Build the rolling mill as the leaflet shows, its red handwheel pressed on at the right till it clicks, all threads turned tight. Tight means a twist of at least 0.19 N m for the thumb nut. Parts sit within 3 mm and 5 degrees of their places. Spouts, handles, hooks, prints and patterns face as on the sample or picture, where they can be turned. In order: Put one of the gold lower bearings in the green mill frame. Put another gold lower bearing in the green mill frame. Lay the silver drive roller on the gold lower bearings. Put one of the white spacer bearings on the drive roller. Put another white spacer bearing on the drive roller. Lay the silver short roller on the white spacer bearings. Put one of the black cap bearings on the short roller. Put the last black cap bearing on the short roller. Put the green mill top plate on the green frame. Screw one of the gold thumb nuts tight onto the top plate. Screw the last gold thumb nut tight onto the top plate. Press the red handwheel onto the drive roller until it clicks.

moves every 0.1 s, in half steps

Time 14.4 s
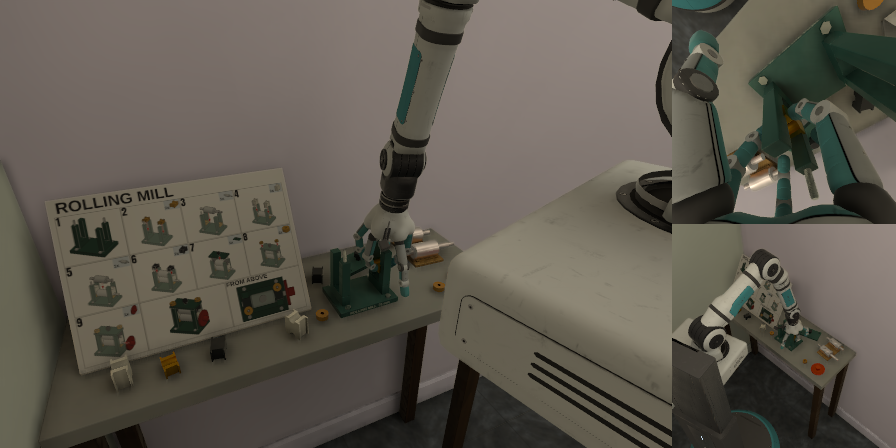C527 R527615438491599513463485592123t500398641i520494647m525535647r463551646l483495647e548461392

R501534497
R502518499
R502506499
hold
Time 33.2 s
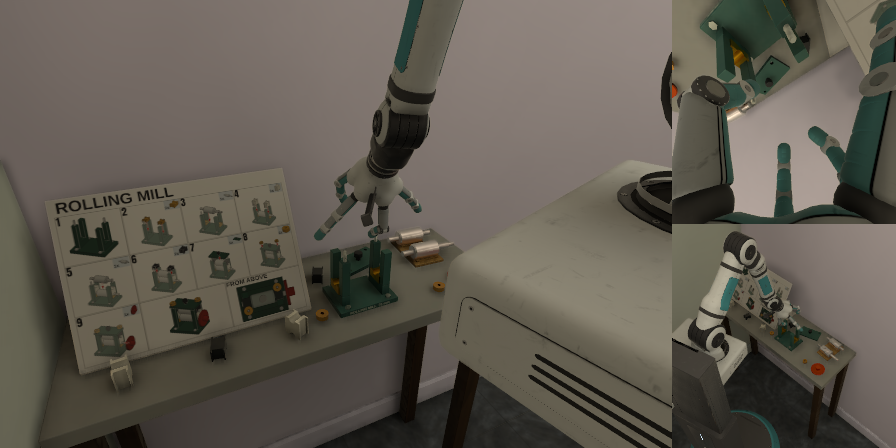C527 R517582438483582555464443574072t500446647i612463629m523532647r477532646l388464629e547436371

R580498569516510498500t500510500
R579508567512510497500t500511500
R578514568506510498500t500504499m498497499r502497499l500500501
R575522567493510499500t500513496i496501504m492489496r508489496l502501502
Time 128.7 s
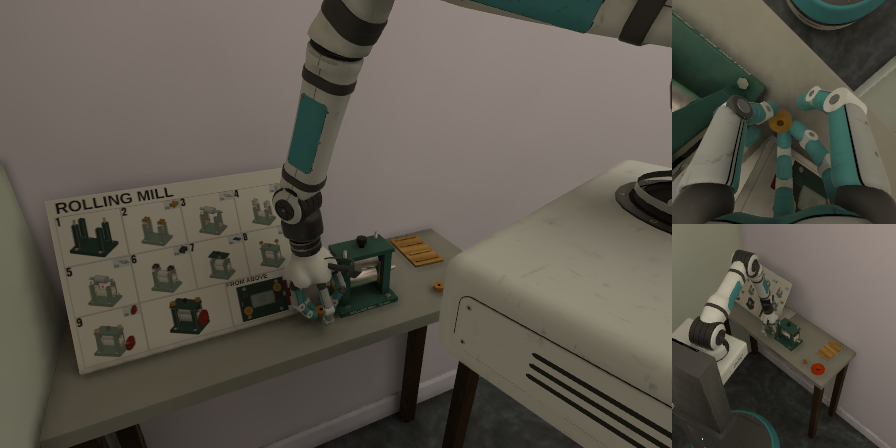C527 R492629414513599502402513484019t500475647i535489646m508511648r492512648l463488646e517475379

R499444498
R494428496
R489418494499498498500
R491426495500490500500
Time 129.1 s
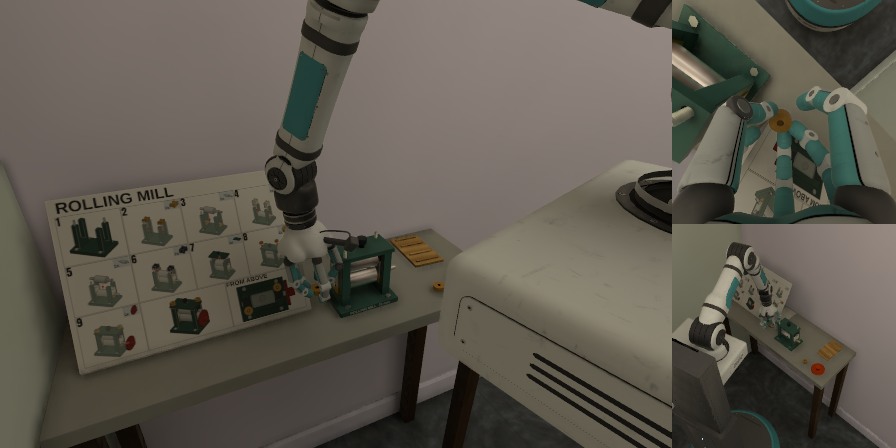C527 R490614413513599502402513483019t500475647i535489646m508511648r492512647l463488646e519464375

R497444497501478502500
R504458500499470503500
R510464504499464503500
R516468507500462500500
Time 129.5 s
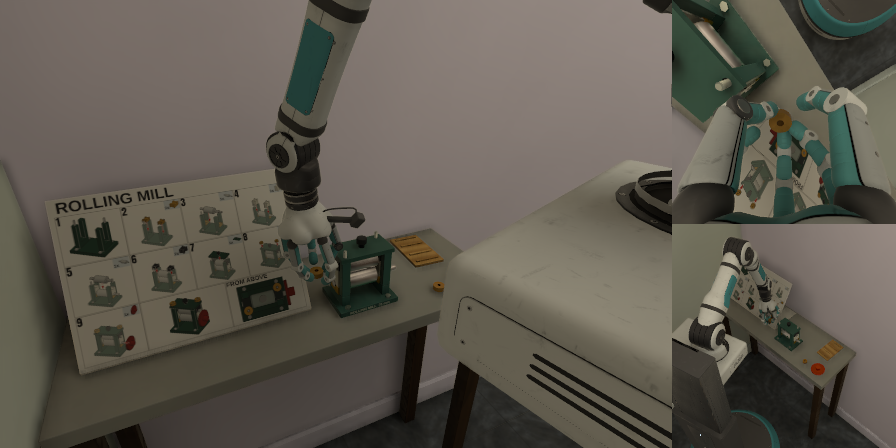C527 R491603413510599505409512460019t500475647i535489646m508511648r492512647l463488646e523455372

R516470508500464500500
R519470509500464500500
R522470511500462500500
R523472510500462500500
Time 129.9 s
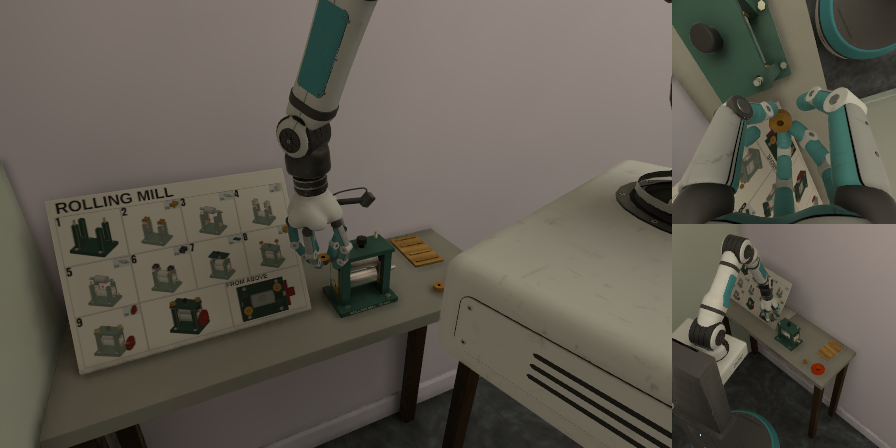C527 R494597416508599508424512436019t500475647i535489646m508511648r492512647l463488646e527449371

R525474509500464500500
R526474511500464500500
R527476513502462499500
R528476515502462499500
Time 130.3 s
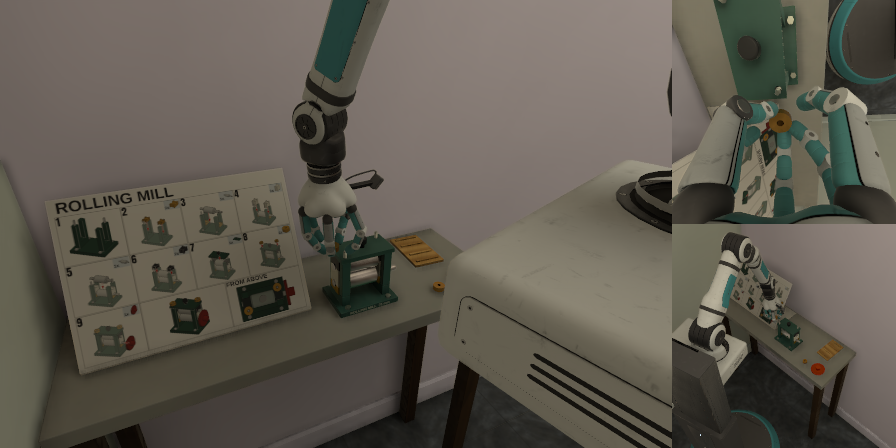C527 R499592418506599511446512417019t500475647i535489646m508511648r492512647l463488646e532444370

R529480514502464499500
R529486514501470497500
R529494512501478497500
R516506508500488500500
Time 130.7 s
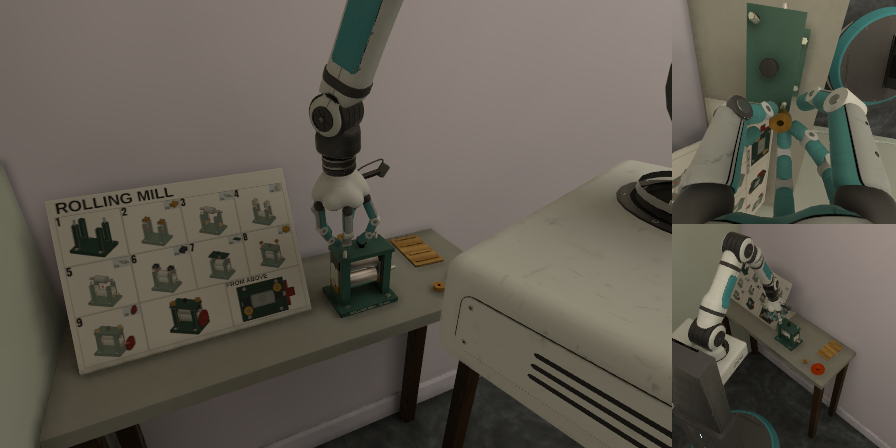C527 R505590421505599513464513408019t500475647i535489646m508511648r492512647l463488646e536442370

R507516501
R504512498
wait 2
R502498499
hold
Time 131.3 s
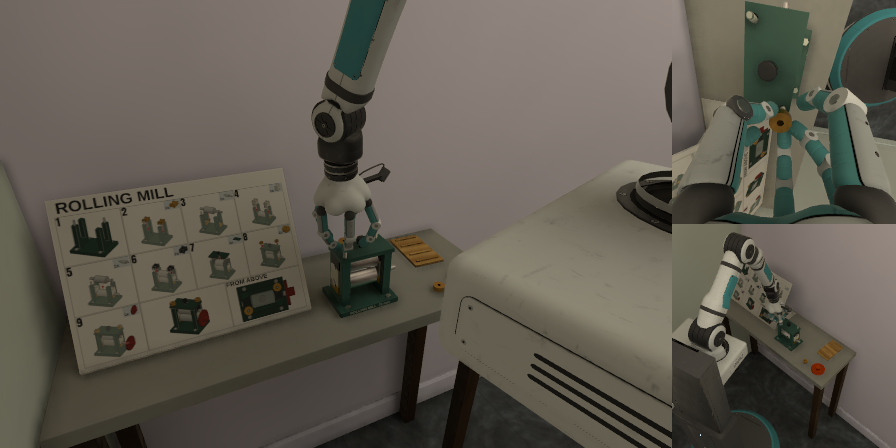C527 R505592421505599512464513408019t500475647i535489646m508511648r492512647l463488646e535443371

R503502501497500499500
R503508501494500496500
R503514501494500496500
R501516502
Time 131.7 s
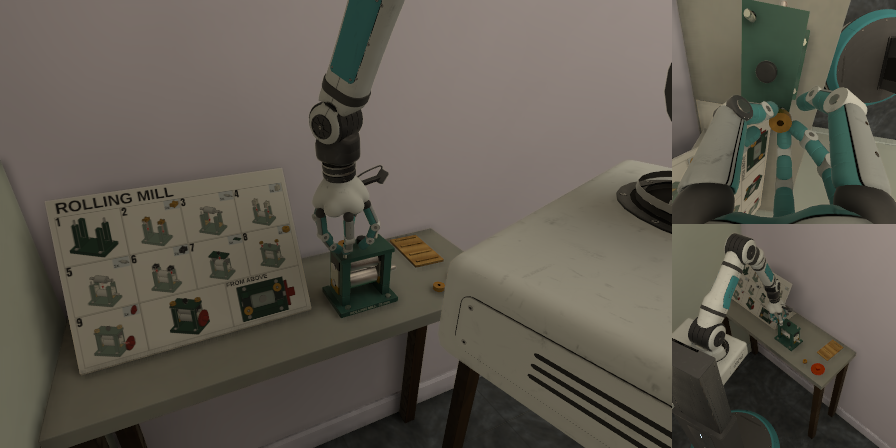C527 R505594421507599509465511407019t500475647i535489646m508511648r492512647l463488646e534445373

R502516499498500501500
R502512499
R502508499500500500500
R502504499
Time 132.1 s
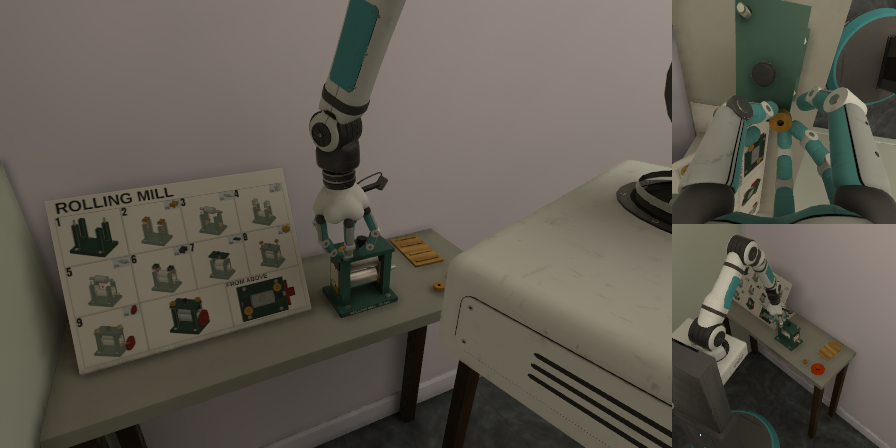C527 R505597421507599508465510407019t500475647i535489646m508511648r493511647l463488646e533448375

hold
hold
Rt500494498m503504500r497504500
hold
Rt500494498
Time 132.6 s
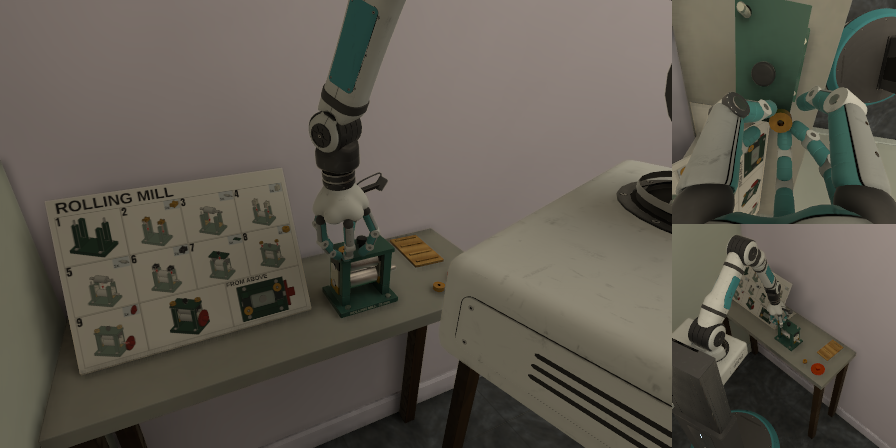C527 R505597421507599508465510407024t500471646i535489646m510513647r491513647l463488646e533448375

Rt500491500m502504500r497504500
Rt500493501m501502500
Rt500497501r498501500
Rm501501499
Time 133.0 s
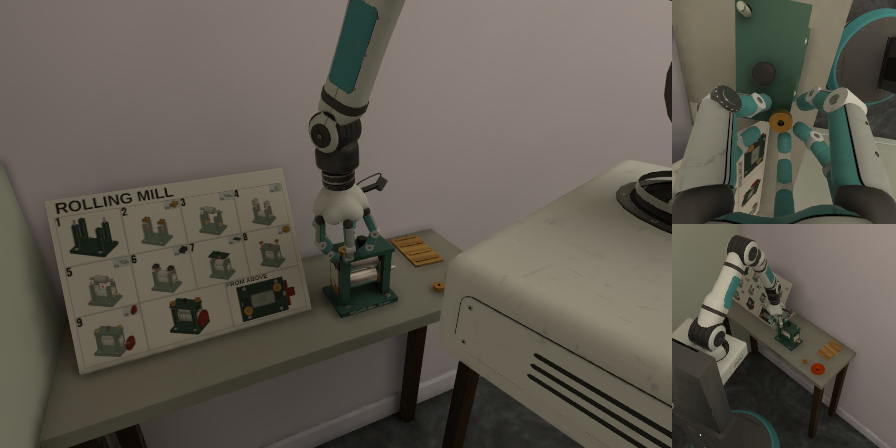C527 R505597421507599508465510407034t500464646i535489646m511516647r488516647l463488646e533448375

hold
Rt500501500
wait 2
R502492499
R502488499
R504486498
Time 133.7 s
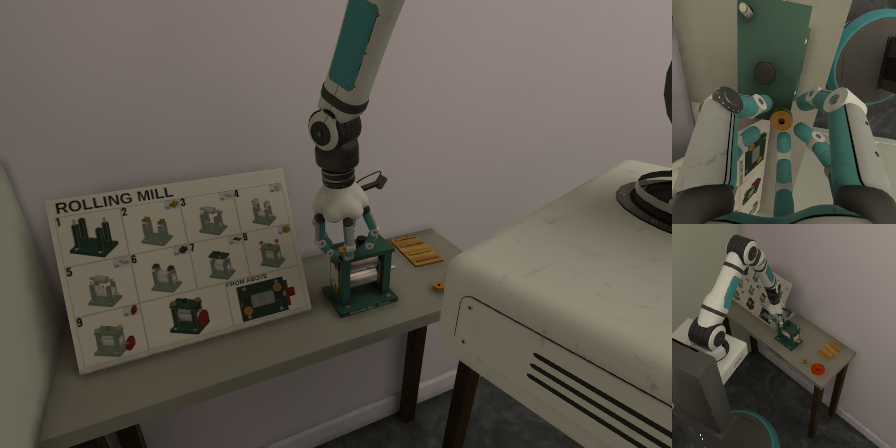C527 R505596421507599508465510407034t500465646i535489646m512517647r488516647l463488646e534447374

R504486498
hold
hold
hold
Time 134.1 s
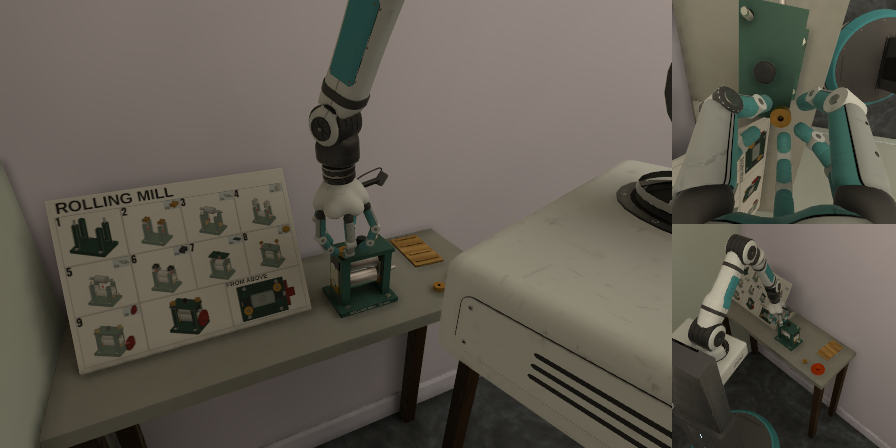C527 R505595421507599508465510407034t500465646i535489646m512517647r488516647l463488646e534446373

R504496505495500504500t500503500i497501500m503504500r497504500l502501500
R507496506490500508500t500506500i494502500l506502500
R508496508489500509500t500504500i491503500l509503500
R508498508489500509500t500504500i495501500l510504500
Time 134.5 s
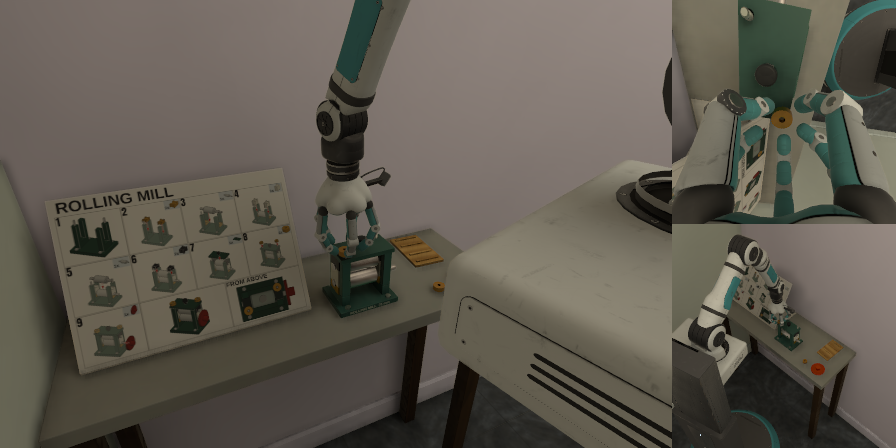C527 R506594422502600503464503407037t500470646i530490647m514520646r486520647l468489646e537446375

R504498505t500504500i495502500l504502500
R503498501499500503500t500504500i496501500l504502500
Rt500502499i496501499m498497499r502497498l503501499
R502498499t500506497i489504495m493491495r507491495l511503496
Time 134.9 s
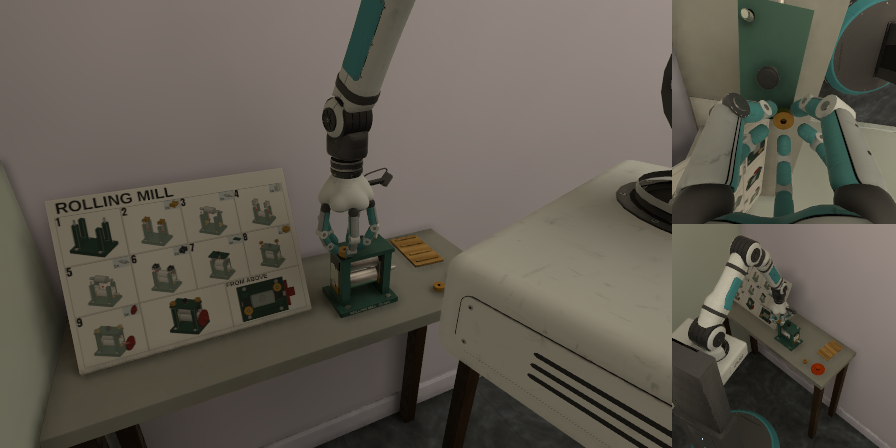C527 R506594423500600500464500407035t500474646i524492646m515520646r485520647l474492646e538446376

Rt500501500i499500500m500501500r500501500l502500500
Rt500502500i496502499m498497499r502497499l504501499
Rt500507498i491503496m495493496r505493496l509503496
R502504499500498500500t500498501i503499501m502502501r498503501l498499501
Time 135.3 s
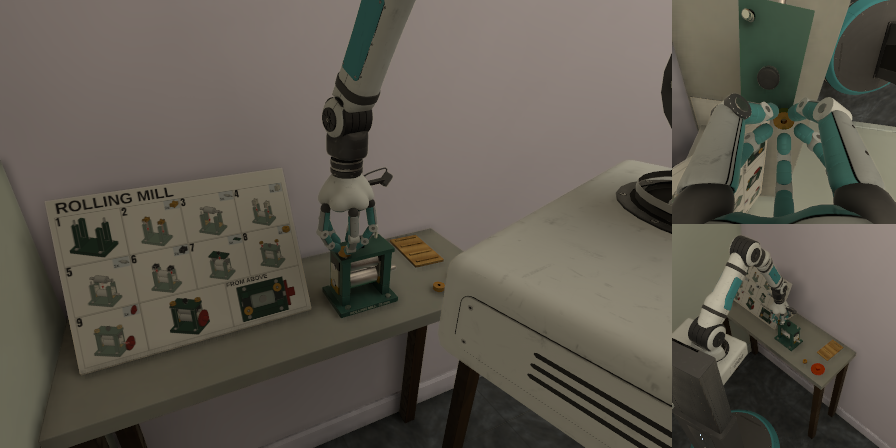C527 R506594423500600500464500407024t500478645i518494644m511515644r489515644l481494644e538446376

R502508499500490500500t500497502m504505503
R502506499500456500500i508497504l493498504
R502500499500422500500m503504502r497504502l496499502
R502496499501408502500
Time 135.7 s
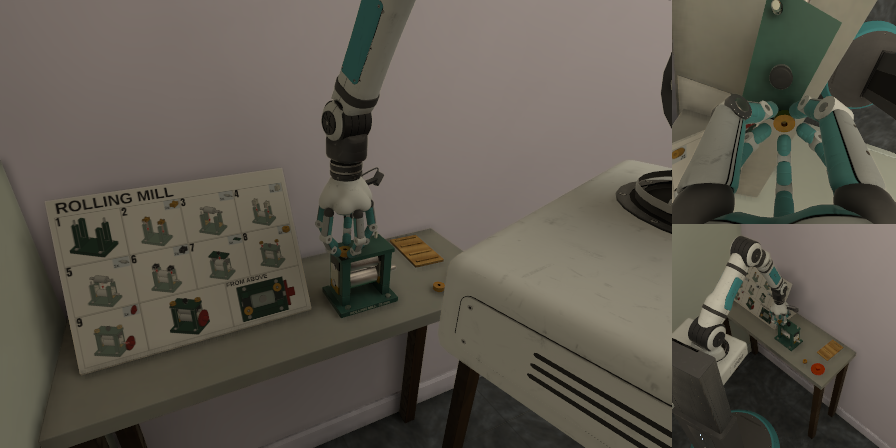C527 R506596423500600500495500400033t500475647i523492646m514520647r486520646l477492647e537447377

R502496499501412502500i501500500
R504498498500446500500
R504498498500480500500
hold
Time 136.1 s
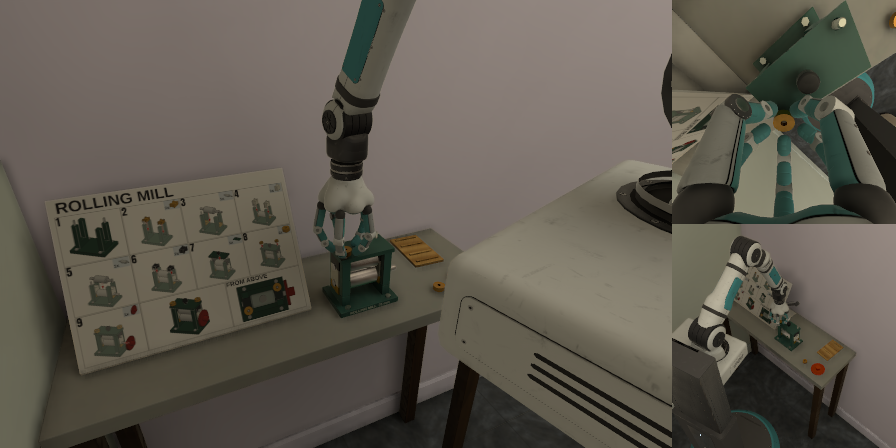C527 R506595423500600500537500407035t500474647i524492647m515520647r485520646l476492647e537447377

R502498499
R502500499t500503500i499500500m499498500r501499500l502501500
R502506499500502500500t500506500i495501500m497495500r503496500l505502500
R502512499500506500500
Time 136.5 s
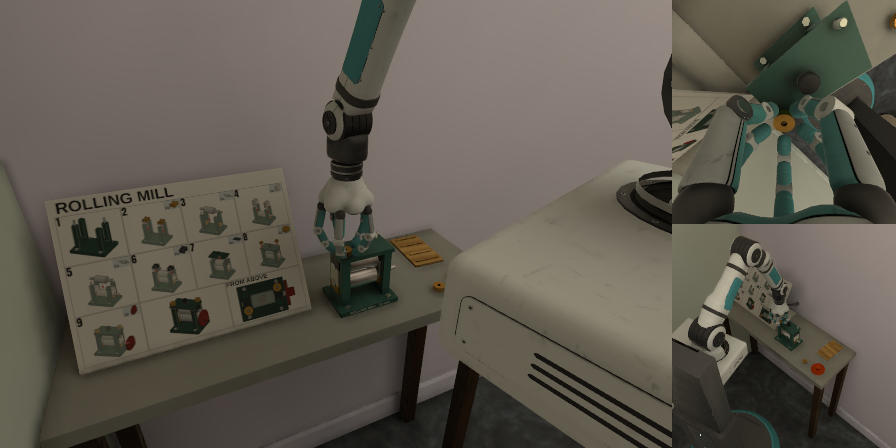C527 R506596423500600500537500407031t500477647i523492647m514519647r486519647l478493647e537448377

R502510499500508500500t500506500i495502500m496495500r503496500l505502500
R502502499500514500500t500506500i495502500m496495500r503496500l505502500
R502498499500548500500t500501500i495502500m499499500r503496500l503501500
R502498499500586500500t500504498i496502498m496495497r502496498l505501498
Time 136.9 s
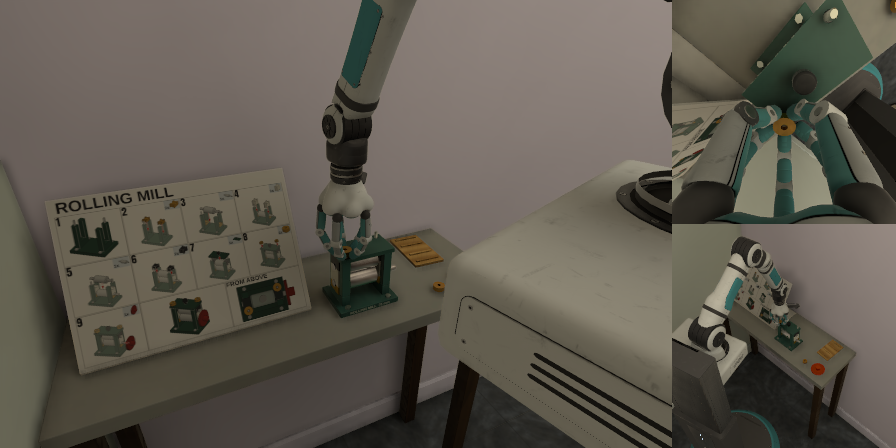C527 R506597423500600500519500402023t500481648i519494648m512516648r489516648l481495648e537448378

R502500499500602500500t500511494i488504492m490487491r507489492l514503492
R502500499500604500500t500517491i480507487m486481486r512483487l521506487
R502498499500604500500t500518490i478508486m485480484r513481486l523507485
R502498499500604500500t500517490i479508487m485480485r512482487l522506486
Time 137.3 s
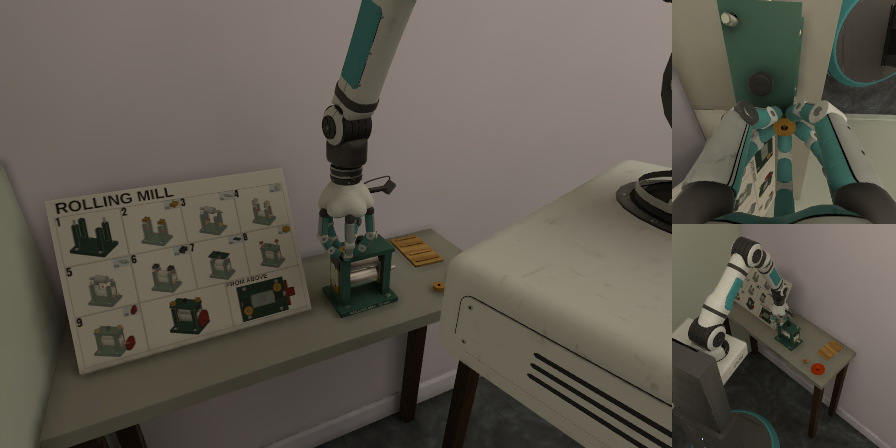C527 R506598423500600500444500417020t500483647i517493646m511515647r490515646l483495646e537449378

R501498497498606501500
R501498497498606501500
R502498499500604500500i480509487r511482487
R501498497500604500500
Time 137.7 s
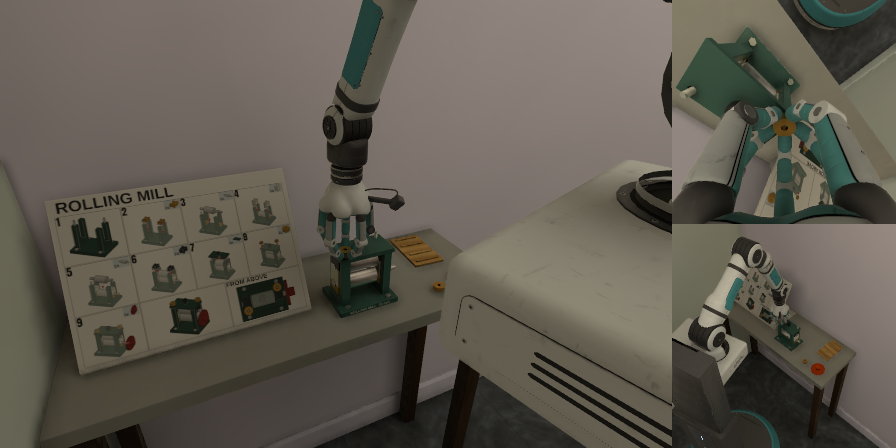C527 R506598423500600500402500481020t500483647i517494646m511515647r490515646l483494646e537449378

R501496497500606500500
R502498499500606500500
R502498499500604500500
R500496500500604500500l521508486
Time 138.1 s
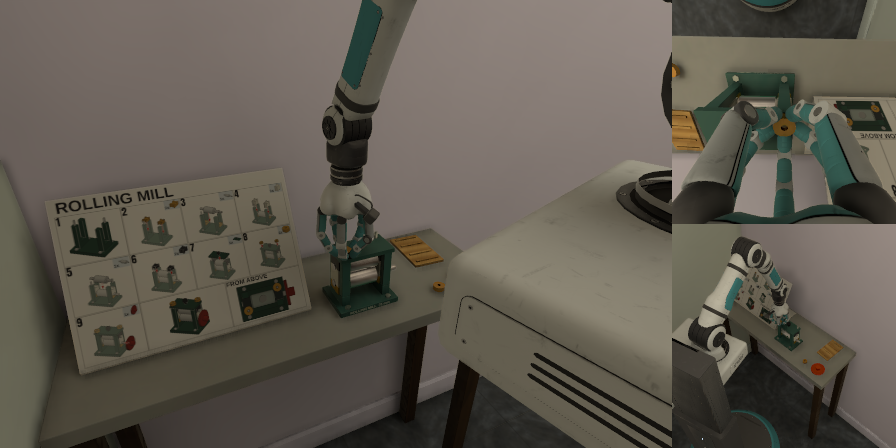C527 R506598423500600500418500557020t500483647i517494646m511515647r490515646l483494646e537449378

R500498500498604501500
R502498499500606500500
R502498499500606500500
R500498500501604502500
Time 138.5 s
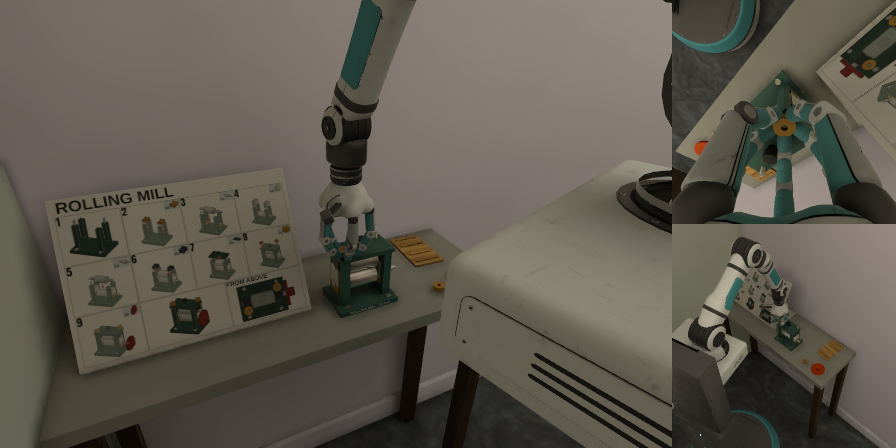C527 R506598423500600500483500599020t500483647i517494646m511515647r490515646l483495646e537449378

R502496499501604502500
R502496499500604500500
R502498499500606500500
R502498499500606500500i480509487m486480485r510481487
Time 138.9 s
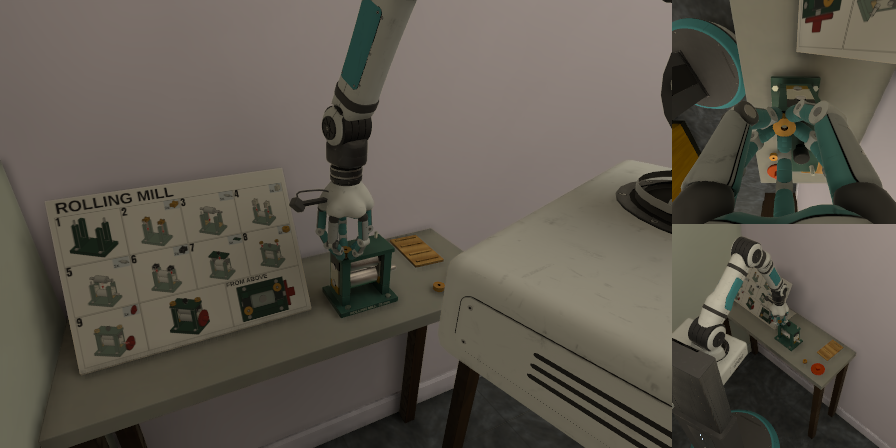C527 R506598423500600500549500587020t500483647i517494646m511515647r490515646l483495646e537449378

R502496499500604500500
R502498499498604501500
R502498499500606500500
R502496499500606500500
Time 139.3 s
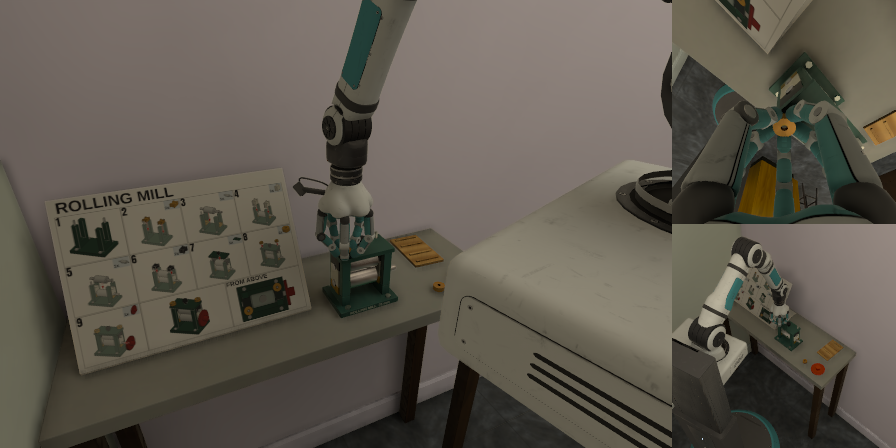C527 R506598423500600500599500516020t500483647i517494646m511515647r489515646l483495646e537449378

R502498499500604500500
R504498498500604500500
R504496498500604500500
R502498499500578500500
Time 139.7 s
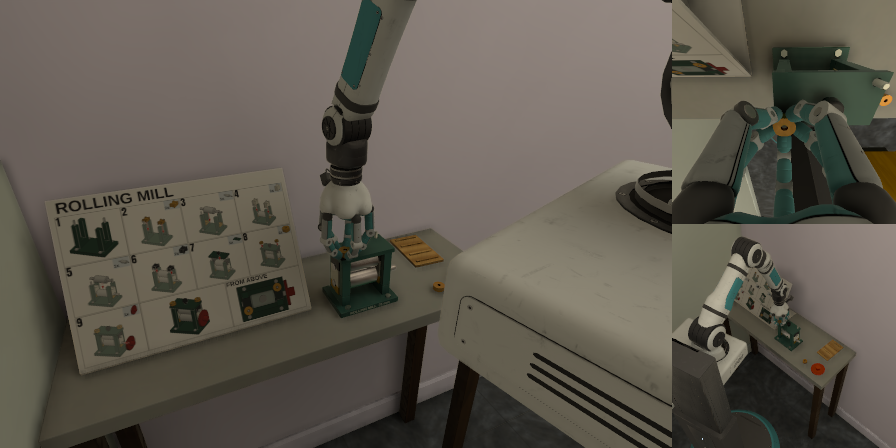C527 R506598423500600500581500441020t500483647i517494646m511515647r489515646l483495646e537449378

R502498499500534500500
R504496498500508500500
hold
Rt500516491i481509487m487480486r510482488l520506487
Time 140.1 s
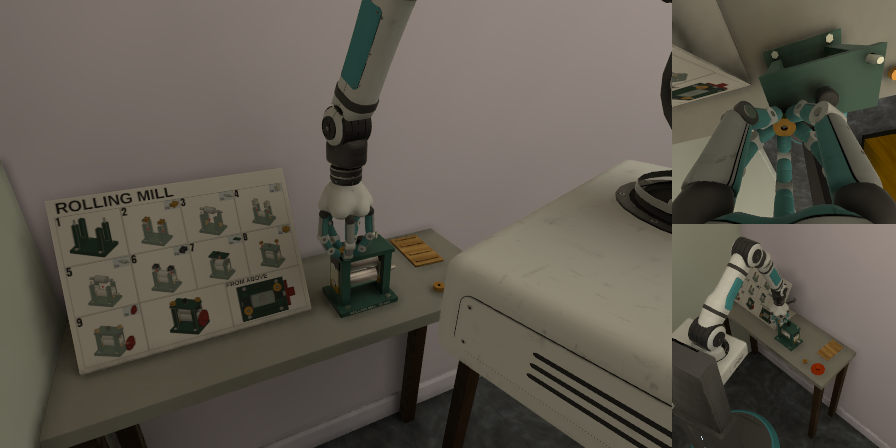C527 R506598423500600500570500429020t500483647i517494646m511515647r489515646l483495646e537449378

Rt500508496i491505495m494490494r505491495l510503495
R502498499500498500500t500499500i499500500m499500500r501500500l500501500
R502492499i501500500m500501500r500501500l499500500
R503486497500496500500
R503486497500470500500t500500499i500500499m500500499r499500499l500500499
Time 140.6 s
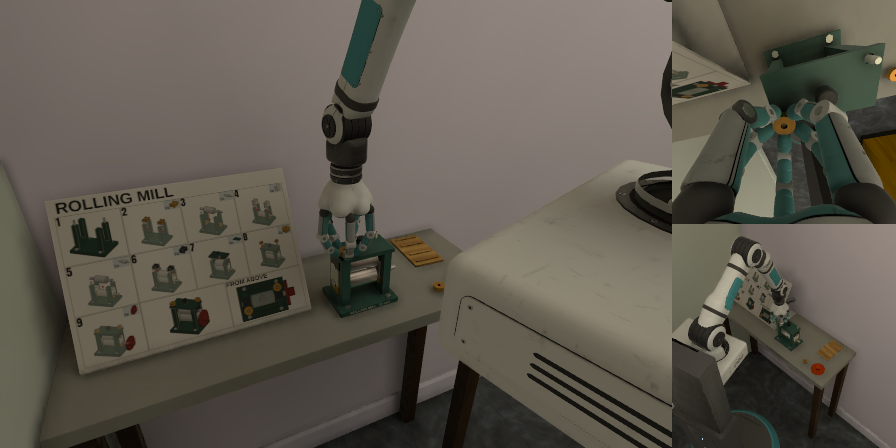C527 R506597423500600500572500430024t500480647i519493647m512517648r489517647l480494647e537448377

R502490499500430500500t500499499i501500499m501501499r499501499l499500499
R502496499500404500500t500495499i505498499m504504499r497504500l495498499
R502498499501398502500t500494500i505498500r497504501l495498500
R502498499501398502500t500496500i504499501
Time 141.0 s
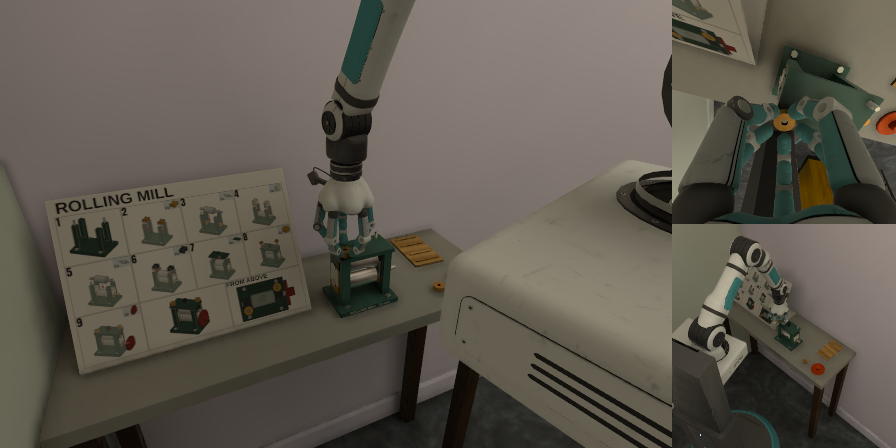C527 R506596423500600500597500477029t500477646i521493646m513518646r487518646l479494646e537447377

R502498499500396500500
R502498499500396500500
R502498499500396500500
R504498500500398500500
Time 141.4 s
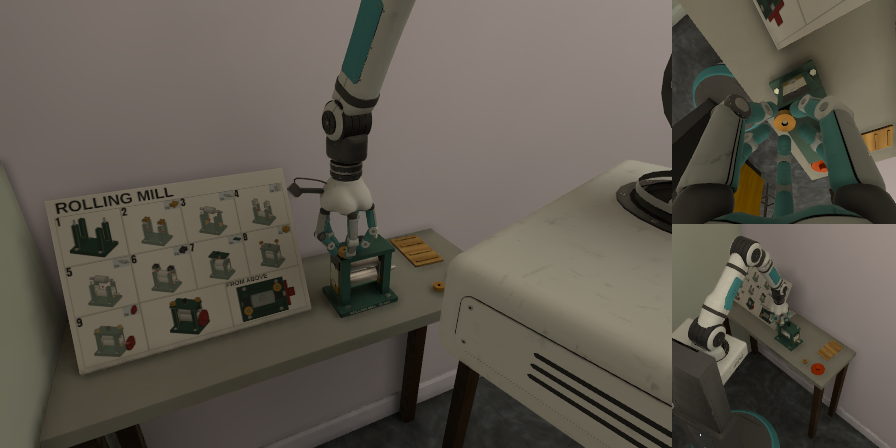C527 R506595423500600500580500560034t500475646i524492647m515521646r486520647l476493646e537447377

R502498499500398500500
R502498499500396500500
R502500499500396500500
R502500499501398502500
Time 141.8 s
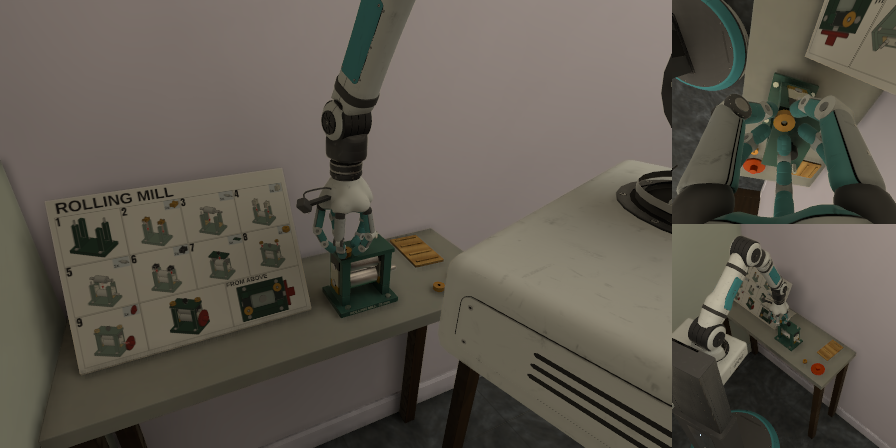C527 R506596423500600500514500599034t500475646i524492647m515521646r486520647l476493646e537447377

R502498499501398502500
R504498498500396500500
R504498498500396500500
R502498499500396500500
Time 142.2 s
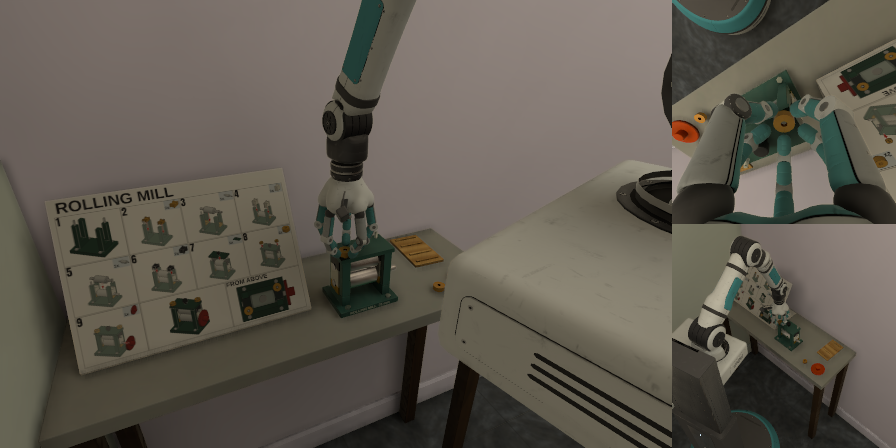C527 R506596423500600500448500586034t500475646i524492647m515521646r486520647l476493646e537447377

R503498501500398500500
R502498499500398500500
R502498499501396502500
R502498499501396502500
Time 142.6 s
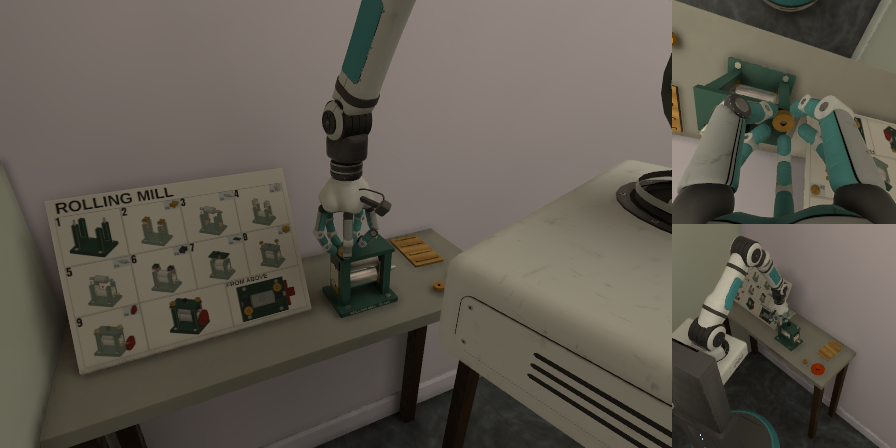C527 R506596423500600499403500525034t500475646i524492647m515521646r486520647l476493646e537447377

R502498499502398499500
R502498499502398499500
R502498499500396500500
R504498498500396500500
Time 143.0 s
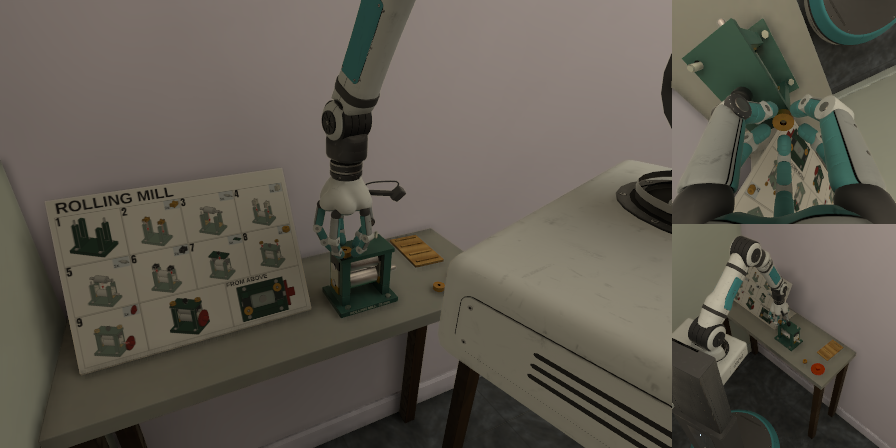C527 R506595423500600500419500441034t500475646i524492647m515521646r486520647l476493646e537447377

R504498498501398502500
R502498499501398502500
R502498499500396500500
R502500499500396500500
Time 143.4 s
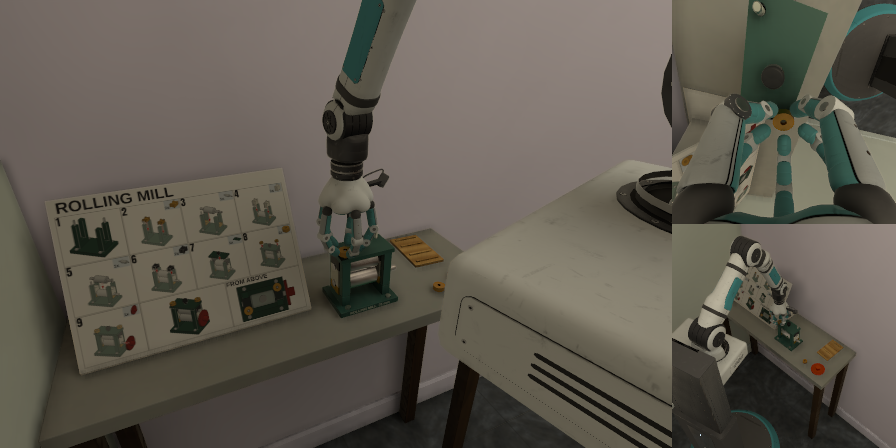C527 R506595423500600500484499401034t500475646i524492647m515521646r486520647l476493646e537447377

R502500499501398502500
R502498499501424502500
R502498499502466499500
R502498499
